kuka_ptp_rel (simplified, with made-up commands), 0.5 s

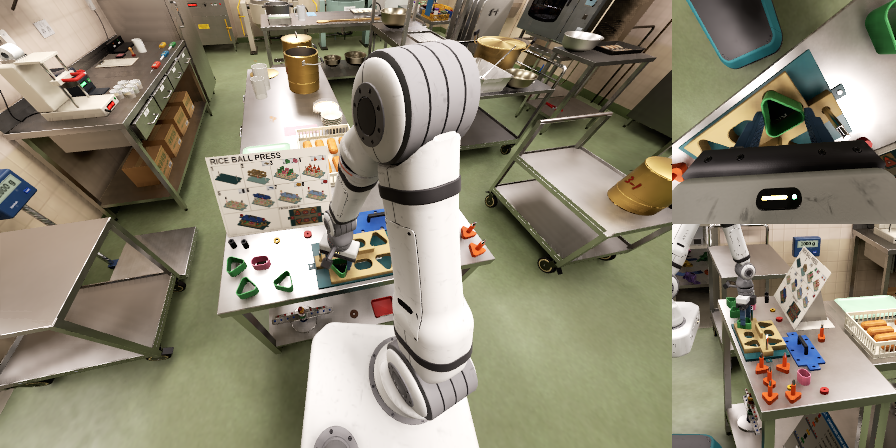R joints -28 24 138 0 17 43, 368 162 64, 0 0 -100, 27 96 0, 57. Torso joints 560. Camera -1 154 735, 62 3 -78, 5 -100 0

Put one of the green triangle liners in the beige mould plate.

PTP_REL {A1 -0.02, A2 2.12, A3 -0.08, A4 -0.08, A5 -2.02, A6 0.10}
GRIP(54.2)
